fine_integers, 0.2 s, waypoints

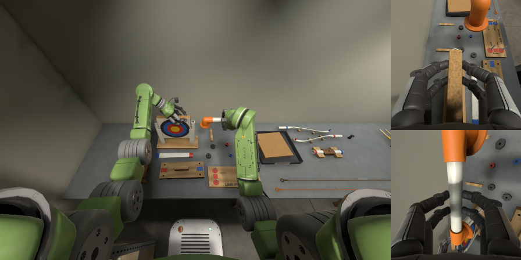R 602 -170 312, 67 1 -74, -74 0 -67, 18, tips 18 -17 146, 18 17 145, -18 17 145, -18 -17 146. L 651 74 264, 0 -66 -75, -100 0 0, 17, tips 18 15 146, 18 -18 146, -18 -18 146, -18 15 145. Base. Head 0 52. Camera 111 0 845, 62 0 -79, 0 -100 0
60193,-17019,31165,-17965,17834,-6853,1792,1845,-1679,14570,1842,1713,14467,-1842,1701,14468,-1842,-1700,14573,65118,7393,26386,17955,-18016,6863,1681,1842,1482,14568,1842,-1798,14589,-1842,-1779,14603,-1842,1528,14549,0,0,0,5,8995

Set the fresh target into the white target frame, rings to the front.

60159,-17023,31226,-17959,17828,-6862,296,1841,2003,12315,1842,-3190,10664,-1842,-3206,10565,-1842,3396,10576,65100,7410,21817,18031,-18034,6875,189,1842,-1618,12769,1842,2686,11506,-1842,2527,11808,-1842,-2473,12044,4,-2,2,6,8993
